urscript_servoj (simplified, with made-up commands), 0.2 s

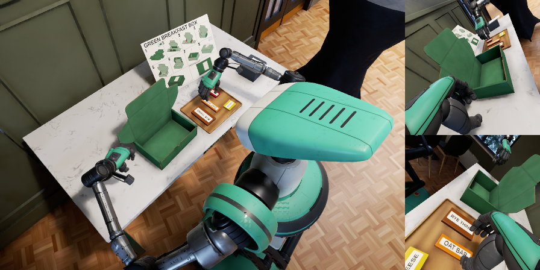R joints 46 56 -36 78 100 -85 -77, 493 -325 872, -2 2 -100, 10 99 2, 53, tips 15 12 124, 21 81 126, 4 81 125, -12 81 121, -28 84 109. L joints 44 58 -34 98 99 -67 -46, 506 217 940, 6 -16 -99, -38 91 -17, 30, tips 15 -25 124, 21 -70 125, 4 -69 125, -13 -70 121, -28 -72 109. Torso joints 263. Base. Camera 28 409 1864, 30 -44 -85, -80 -60 3
right: servoj([0.7948, 0.9782, -0.6196, 1.3536, 1.7512, -1.4790, -1.3413])
right: rq_move(113)
right: set_thumb([0.015, 0.012, 0.124])
right: set_index([0.021, 0.081, 0.126])
right: set_middle([0.004, 0.081, 0.125])
right: set_ring([-0.012, 0.081, 0.121])
right: set_little([-0.028, 0.084, 0.109])
left: servoj([0.7609, 1.0156, -0.5933, 1.7149, 1.7224, -1.1610, -0.8006])
left: rq_move(176)
left: set_thumb([0.015, -0.025, 0.124])
left: set_index([0.021, -0.070, 0.125])
left: set_middle([0.004, -0.069, 0.125])
left: set_ring([-0.013, -0.070, 0.121])
left: set_little([-0.028, -0.072, 0.109])
set_torso([0.263])
set_base([0.000, 0.000, 0.0000])

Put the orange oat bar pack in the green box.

right: servoj([0.7892, 0.9789, -0.6192, 1.3458, 1.7469, -1.4725, -1.3608])
right: set_ring([-0.013, 0.081, 0.121])
right: set_little([-0.027, 0.083, 0.109])
left: servoj([0.7556, 1.0232, -0.5911, 1.7218, 1.7139, -1.1480, -0.7915])
left: rq_move(177)
left: set_index([0.021, -0.069, 0.125])
set_base([0.000, 0.000, -0.0001])
